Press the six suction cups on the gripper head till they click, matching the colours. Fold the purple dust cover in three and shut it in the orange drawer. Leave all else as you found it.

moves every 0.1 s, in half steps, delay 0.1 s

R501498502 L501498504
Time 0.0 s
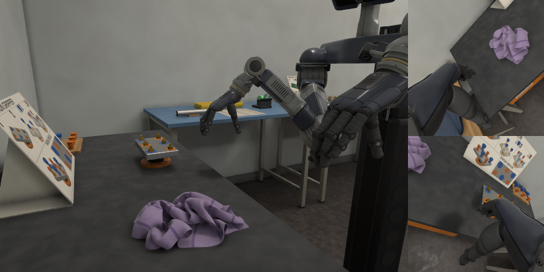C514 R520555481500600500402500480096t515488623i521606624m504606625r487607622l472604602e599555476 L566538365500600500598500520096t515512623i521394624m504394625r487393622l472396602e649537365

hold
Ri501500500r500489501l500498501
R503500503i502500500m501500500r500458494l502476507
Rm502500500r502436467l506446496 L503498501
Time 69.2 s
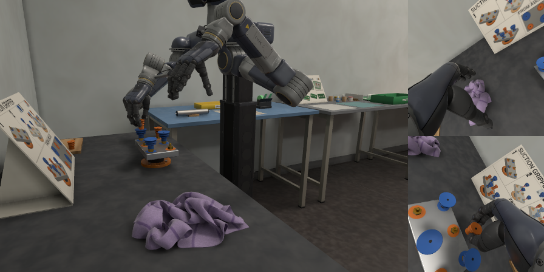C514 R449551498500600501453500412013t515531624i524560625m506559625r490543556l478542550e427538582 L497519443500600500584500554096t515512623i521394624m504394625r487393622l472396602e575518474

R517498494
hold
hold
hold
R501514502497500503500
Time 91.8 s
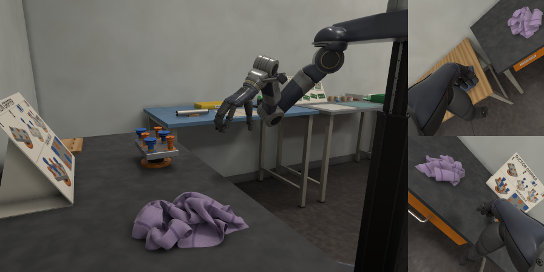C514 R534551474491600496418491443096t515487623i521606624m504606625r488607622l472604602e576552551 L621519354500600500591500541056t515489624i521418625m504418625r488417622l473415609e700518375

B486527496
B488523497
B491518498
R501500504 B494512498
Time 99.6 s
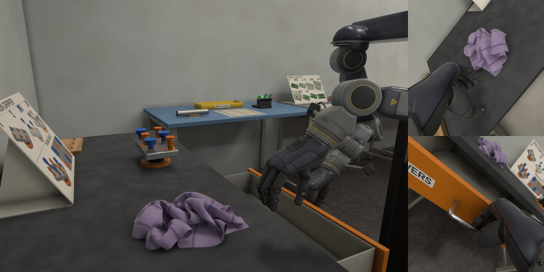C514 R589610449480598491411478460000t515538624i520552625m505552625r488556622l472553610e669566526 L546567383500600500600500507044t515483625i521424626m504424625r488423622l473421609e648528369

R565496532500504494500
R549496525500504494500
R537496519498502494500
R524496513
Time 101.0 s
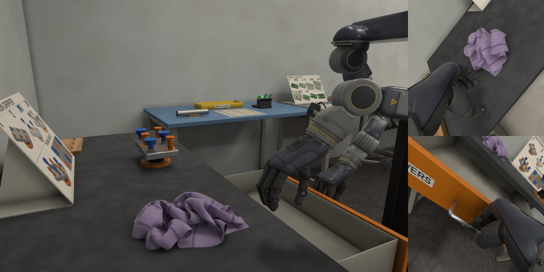C514 R604610456484598493410483461005t516536624i520556626m505555627r487559622l472555610e686555531 L546567383500600500600500507044t515483625i521424626m504424625r488423622l473421609e648528369

R508488504t499490500i500515499m500512499r500512499l501518499
R508466505i501512498m499514498r501511499l500516499
R510438505i501505499m498512497r501509499l500507499
R513416506i501499500m498508497r501500500l499499500
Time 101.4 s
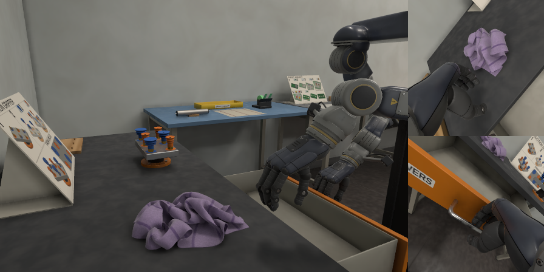C514 R606607457484598492410483461026t515527624i520570625m505567626r487570621l473572609e688554532 L546567383500600500600500507044t515483625i521424626m504424625r488423622l473421609e648528369

R498412505501498497500m499500500r500497500
R465420502501492496500m500496501r499496501
R433434497502486495500i500499500m501495502l500499500
R414446493504484494500
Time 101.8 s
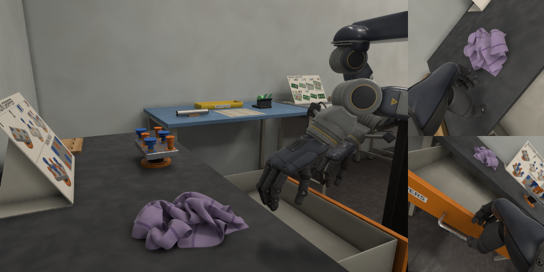C514 R604589458486599492410484459030t515525624i521569625m504572625r488570621l472571609e686555531 L546567383500600500600500507044t515483625i521424626m504424625r488423622l473421609e648528369

R421460495504486494500m500498500
R446472498502488495500
R465480498501492496500e420524495
R469482496499494498500e410520509
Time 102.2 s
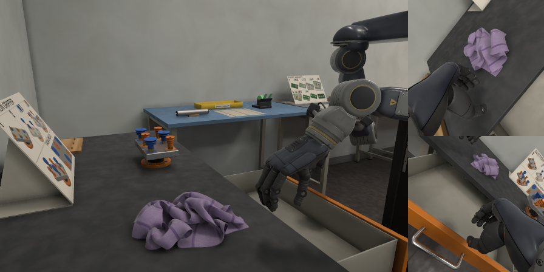C514 R588580456491599494415489449028t515525624i521568625m504568625r487569622l472571609e661569524 L546568383500600500600500507044t515483625i521424626m504424625r488423622l473421609e648528369

R468486499499494498500
R464488500501494497500e333502563
R445482496503492497500e320480551
R429472486502488495500t500499500i500501500m500502500r500501500l500501500e339464520
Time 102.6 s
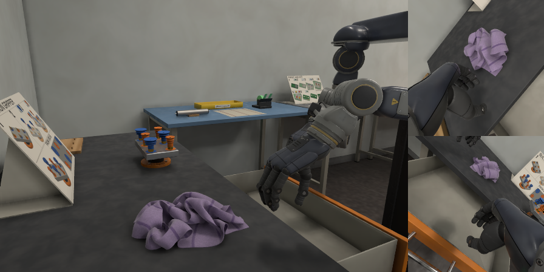C514 R581577455493600494417491445028t515525624i521568625m504568625r487569622l472571609e635571531 L546567383500600500600500507044t515483625i521424626m504424625r488423622l473421609e648528369

R419468476502486493500t500492500i500508500m500508500r500508500l500508500
R412470470502486495500
R410474463501488497500
R410478458499490498500
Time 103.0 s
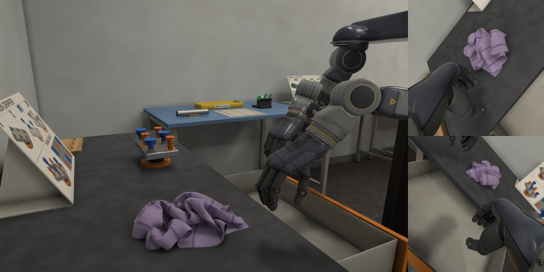C514 R564571450498600497423497437040t515519624i521574625m504574625r487575622l472577609e604562533 L546567383500600500600500507044t515483625i521424626m504424625r488423622l473421609e648528369

R409482454500490500500
R410486452500490500500e435444466
R413490449500492500500e441442462
R414490450500492500500
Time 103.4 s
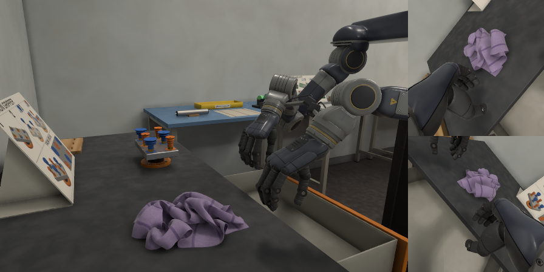C514 R544567440500600498428499431044t515517624i521576625m504576625r487577622l472579609e587550526 L546567383500600500600500507044t515483625i521424626m504424625r488423622l473421609e648528369

R420492457500492500500
R433494463500492500500
R449496472
R463498481501496502500
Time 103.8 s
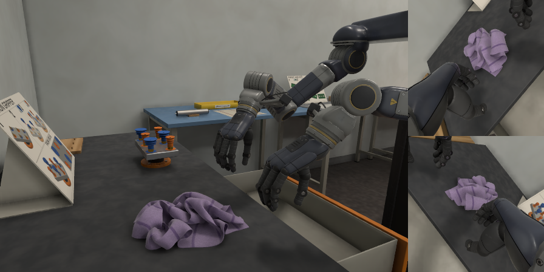C514 R527565430502600499432501427044t515517624i521576625m504576625r487577622l472579609e578538515 L546567383500600500600500507044t515483625i521424626m504424625r488423622l473421609e648528369

R478500491
hold
R501500502
hold
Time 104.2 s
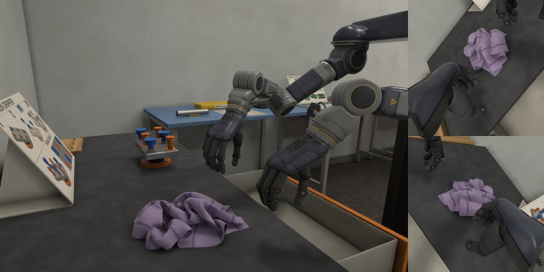C514 R521565426502600500434501425044t515517624i521576625m504576625r487577622l472579609e576534511 L546567383500600500600500507044t515483625i521424626m504424625r488423622l473421609e648528369

hold
R497502499501496502500 L498500505499504498500
R493508492503492501500 L489504510497510497500
R486514484506486500500 L480510516496518495500
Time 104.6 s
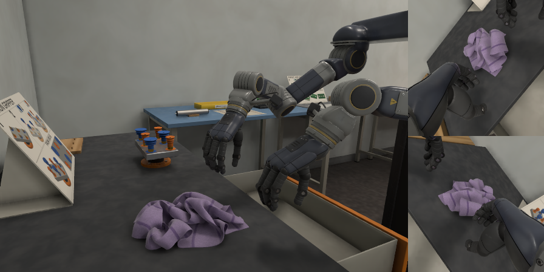C514 R521565426501600500434501425044t515517624i521576625m504576625r487577622l472579609e576534511 L546567383501600500600499506044t515483625i521424626m504424625r488423622l473421609e648528369

R480520480511480500500 L471516521495524493500
R478524476511478502500 L468520522493528492500
R478526476511478502500 L470522522492530490500
R483530483510482503500 L475528520494524494500
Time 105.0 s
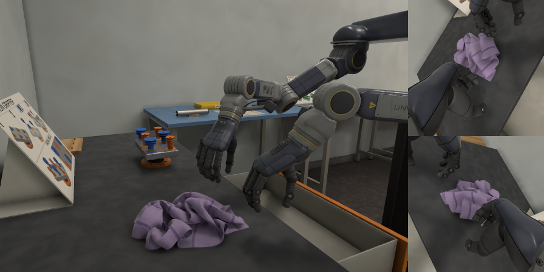C514 R516570422501600507445506417044t515517624i521576625m504576625r487577622l472579609e575528503 L540571387505600495599494489044t515483625i521424626m504424625r488423622l473421609e640525373

R489538487505488502500 L484536514495514498500
R495542493 L493542509497506499500
R502540499 L499538504e490508512
R503534503 L503532503
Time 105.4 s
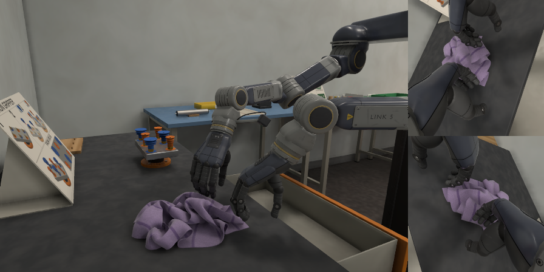C514 R513578418499599512453510412044t515517624i521576625m504576625r487577622l472579609e576523493 L535579389509599491597490477044t515483625i521424626m504424625r488423622l473421609e633526379

R503524503 L503522501
R503510503 L501514502
hold
R503498503
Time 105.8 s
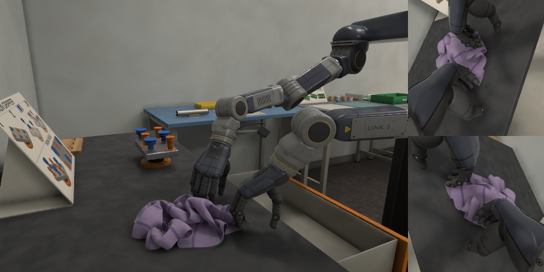C514 R513584418499599512453510412044t515517624i521576625m504576625r487577622l472579609e578524492 L535585390508599491597490477044t515483625i521424626m504424625r488423622l473421609e633527380

hold
hold
R503498503
hold
R505498502 Li500499499
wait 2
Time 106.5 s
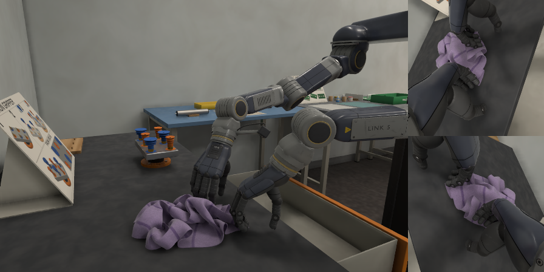C514 R513584418499599512453510412044t515517624i521576625m504576625r487577622l472579609e578525492 L535585390508599491597490477044t515483625i521424625m504424625r488423622l473421609e633527380

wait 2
R504500505 L503500501i500500501
hold
R503502503 L503502501
R504502505 L504504501
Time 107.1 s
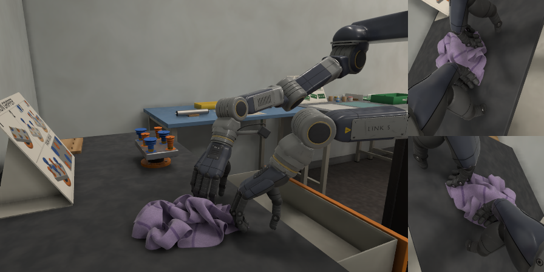C514 R513584419499599512453510412044t515517624i521576625m504576625r487577622l472579609e578525493 L535585390508599491597490477044t515483625i521424625m504424625r488423622l473421609e633527380

R505502513 L509504495
R503502525 L513502489i501499500
R502502535 L517502483
R503502544 L520504480
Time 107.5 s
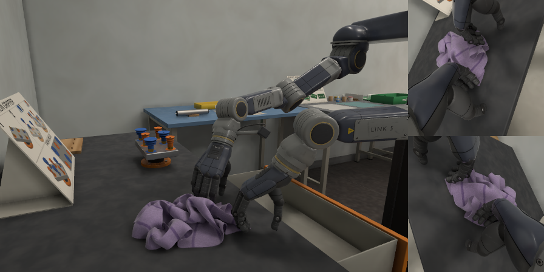C514 R513585421498599512453510412044t515517624i521577625m504576625r487577622l472579609e577527495 L536585388508599491597490477044t515483625i521424625m504424625r488423622l473421609e635528379

R506502547 L523502477
R504502547 L525502474
R504502547 L523502475i499501501
R504502545i501499500 L521500475
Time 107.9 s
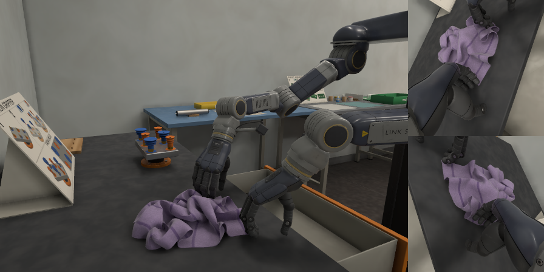C514 R514585430498599511453509412044t515517624i521577625m504576625r487577622l472579609e577533506 L540585383508599491597490477044t515483625i522423625m504424625r488423622l473421609e639529376

R504502545 L523502475
R504502545 L522502477
R504502539i500499500 L518502481
R502502529 L515502484i500501499
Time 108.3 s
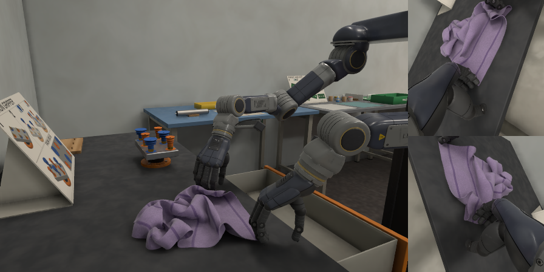C514 R514585439498599511453509412044t515517624i522576625m504576625r487577622l472579609e578538514 L544585378508599491597490477044t515483625i521423626m504424625r488423622l473421609e643530373

R502502516
hold
Ri499499500
hold
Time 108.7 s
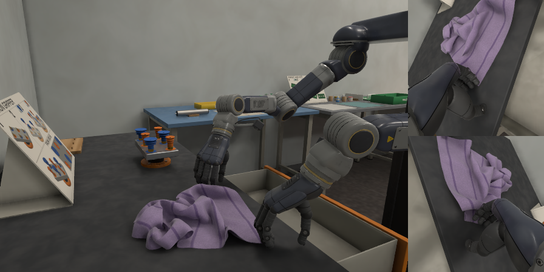C514 R514585443498599511453509412044t515517624i521576625m504576625r487577622l472579609e578540517 L546585376508599491597490477044t515483625i521424625m504424625r488423622l473421609e644531373

R503498501 L502494499
R503478501 L503476501
R504458494500502500500 L497458503
R511454477496512501500i500501500 L488456509503492503500
R518466457492522501500 L476468515506484506500
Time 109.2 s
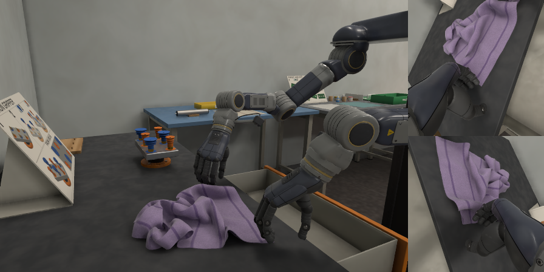C514 R514581443499599512452510413044t515517624i521575625m504576625r487577622l472579609e578538517 L546580376508599491597490477044t515483625i521424625m504424625r488423622l473421609e644529372

R524482442489530500500 L468482516507480508500
R524496438489532500500 L466496517507478508500
R523506441490532502500 L470506517507478508500
R518516451492528501500 L476516515505480509500
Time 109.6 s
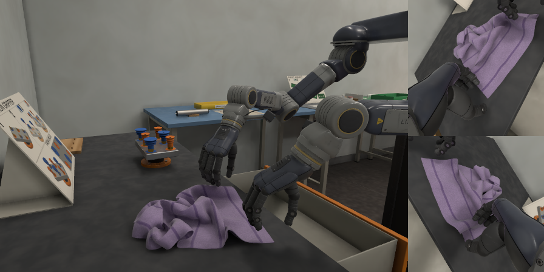C514 R519576431500600505436504424044t515517624i521576625m504576625r487577622l472579609e579539511 L539576379504600497599496491044t515483625i521424625m504424625r488423622l473421609e640528374

R513528472494516500500 L484526510502488506500
R507534491 L494534506e491506512
R502530499 L499532503
R503520501 L501522502
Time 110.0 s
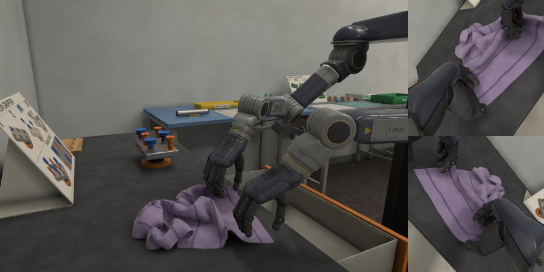C514 R521582423501600500426501433044t515517624i521576625m504576625r487577622l472579609e582541507 L535582381501600500600499500044t515483625i521424625m504424625r488423622l473421609e639530377

R503510503
L503500503
hold
hold
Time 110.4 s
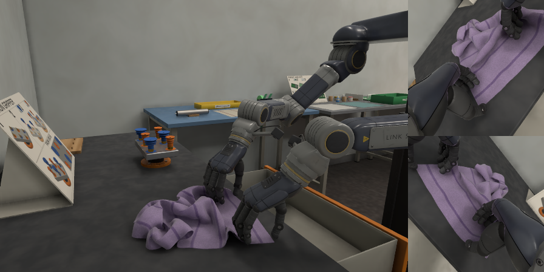C514 R521585423501600500426501433044t515517624i521576625m504576625r487577622l472579609e582542507 L535585381500600500600500500044t515483625i521424625m504424625r488423622l473421609e639531377

hold
hold
R500500500
hold
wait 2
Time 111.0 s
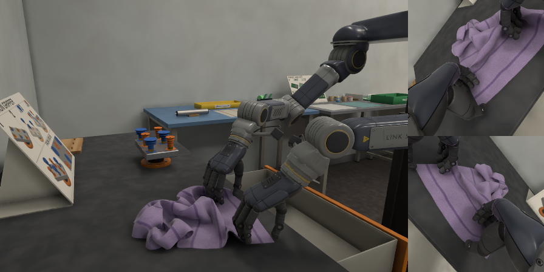C514 R521585423501600500426501433044t515517624i521576625m504576625r487577622l472579609e582542507 L535585381500600500600500500044t515483625i521424625m504424625r488423622l473421609e639531377

R503500501 L503500501
R503504501 L503502501
R503506501 L503506501
R501506502t500501500i500499500m500499500r500498500 L501506502t500499500r500501500l500501500
R501510504t500505500i500495500m500496500r500494500l500496500 L503506501t500494500i500504501m500504501r500505500l500505500
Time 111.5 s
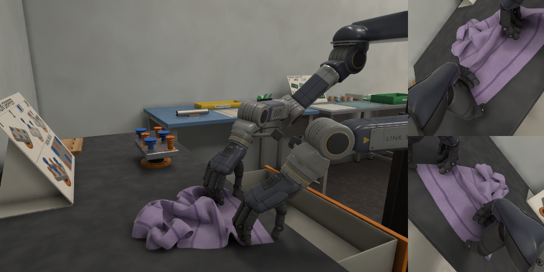C514 R521586423500600500426500433044t515517624i521576625m504576625r487577622l472579609e582542507 L534586381500600500600500500043t515483625i521425625m504424625r488423622l473421609e639531377

R503512503
Rm500496500r500494500l500495500 Li500505500m500504500r500505500l500505500
Rt500504500i500495500m500496500r500494500l500495500 L503508501t500495500i500507500m500505500r500505500l500505500
Rt501504500m500496500r500494500l500495500 Lt500495500i500507500m500505500r500505500l500505500
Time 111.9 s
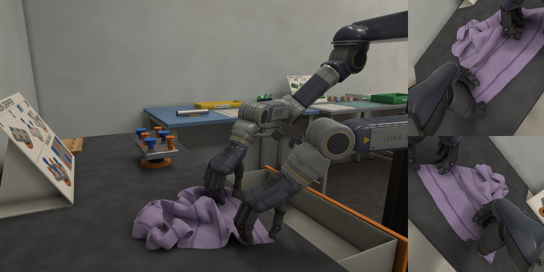C514 R521586423500600500426500433038t514519624i521572625m504572625r487570622l473574609e583542507 L534585381500600500600500500034t515477625i521428626m504428625r488429622l472426609e639532378

Rt501505500i500496500m500496500r500494500l500495500 Li500506500m500505500r500505500l500505500
R501512504502500499500t501505500i501495500m500496500r500494500l500495500 L504510501t500495500i500507500m500505500r500505500l500505500
Rt501506500m500496500r500494500l500495500 Lt500495500i500507500m500505500r500505500l500505500
Rt500506500i500496500m500496500r500494500l500495500 Lt500495500i500507500m500505500r500505500l500505500
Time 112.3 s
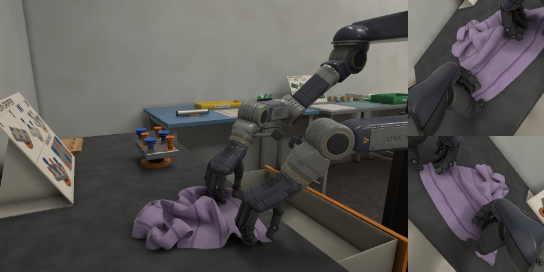C514 R521586423500600500426500432031t515520625i521567625m504567625r487563622l473568609e582542506 L534585382499600500600501500022t515472625i521435626m504434625r488435622l472433609e639532378

R501510504t500507499i500496500m500496500r500494500l500495500 Lt500495500i500507499m500505500r500505500l500505500
Rt500508499i500495500m500496500r500494499l500495500 Lt500495500i500507499m500505500r500505500l500505500
Ri500495500m500496500r500494499l500495500 Lt500494500i500507500m500505500r500505500l500505500
Rt500505500i500495500m500496500r500494500l500494500 L504508499t500494499m500505500r500505500l500505500
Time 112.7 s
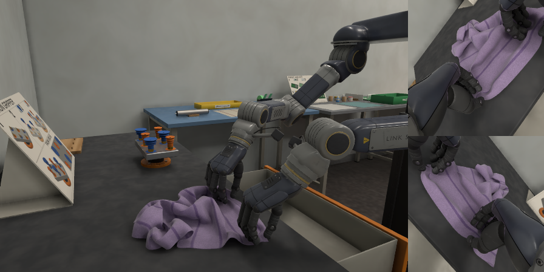C514 R521586423500600500426500432020t515527624i521563625m504562625r487555622l473562609e582542506 L534585382500600500600500500011t515468625i521443626m504441625r488441622l472439609e638532378

R504512505t500504500i500495500m500496500r500495500l500494500 Lt500493499i500506499m500505500r500505500l500505500
Rt500504500i500495500m500496500r500495500l500494500 Lt500494500i500508499m500505500r500505500l500505500
R502512506t500504500i500495500m500496500r500496500l500494500 Lt500495500m500505500r500506500l500505500
Rt500504500i500498500m500496500l500494500 Lt500494500i500506499m500505500r500506500l501505500
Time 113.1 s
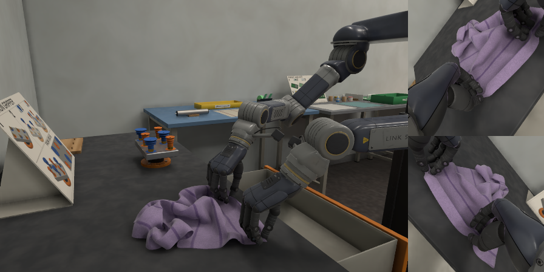C514 R521586423499600499426499432011t515532624i521558626m504557625r487549622l472555610e583542507 L534585382500600500600500500001t515463625i521447626m504446626r488447622l472445609e638531378

Rt500504500i500500499m500496500l500495500 Lt500497499i500502499m500506499r500505500l501505500
Rt500505500m500495500 Lt501491497i499505498m500502498
Rt500505500i500501500m500495500 L504508499t502482494i499509497m500504498
Rt500505500m500495500 Lt503474490i498513495m500506497
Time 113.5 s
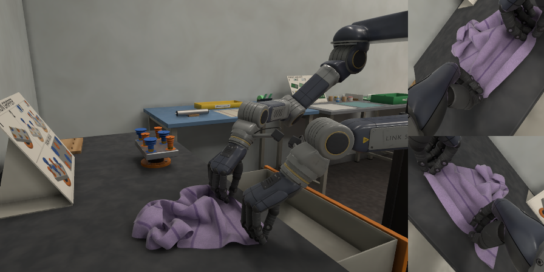C514 R521586423500600500426499432004t515536624i521558625m504552625r487547622l472549610e583542506 L534585382500600500600500500000t515462625i521448626m504448625r488453622l473451609e638531378

Rt500505500i499501500m500495500 Lt503474490i498514494
Rt500506500 L504508499
Rt500507500 Li500515494
Rt500508499m500499499
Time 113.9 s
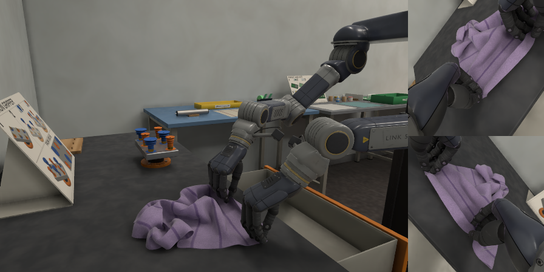C514 R521585423500600500426500432001t515538626i521559625m504549626r487547622l472549610e582542506 L534585382500600500600500499000t513459625i519447626m503448626r488453622l473451609e638531378

Rt500506498m501498499r500501500l500501500
Rt501514495i500495499m501495498r501500500
R501512504t502521491i500491497m501492496 Lt503478490m501508496
R501512504t502525489i500489496m501491496 Lt503479491
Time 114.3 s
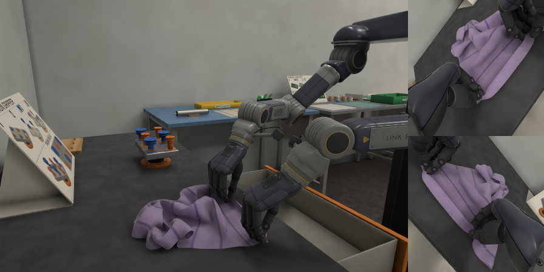C514 R521585423500600500426500432000t515540625i521558625m504549626r488548622l473550610e582542506 L535585382500600500600500500000t514456624i522454624m503447626r488453622l473451609e638531378

hold
hold
R502496506t501523490 L503492497t504479491
R501480504 L503476497
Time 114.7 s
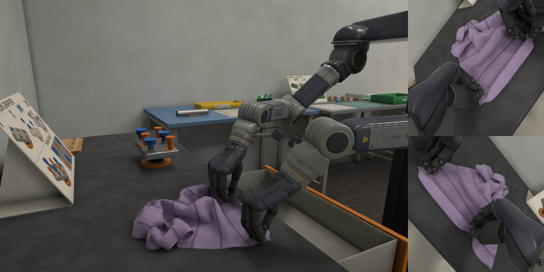C514 R521585423500600500426500432000t517542625i521557625m505549626r488547622l473550610e582542506 L534585382500600500600500499000t513455624i522453624m503447626r488453622l473451609e638531378

R501462502 L502462499
R503452503 L503452503
R503456503 L505458502
R503468503 L503470503
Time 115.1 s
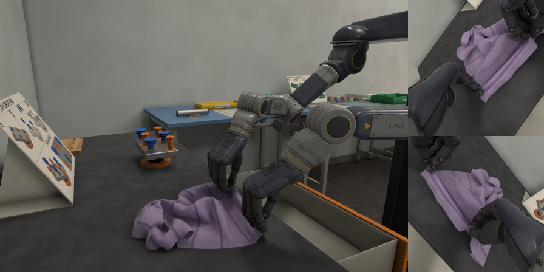C514 R521578423500600501426500433000t517542624i521557625m505550627r488547622l473550610e581540507 L535577381500600500600500500000t512453623i523453625m503448626r488453622l473451609e639529376

R503486501 L501484502
hold
hold
R503498501
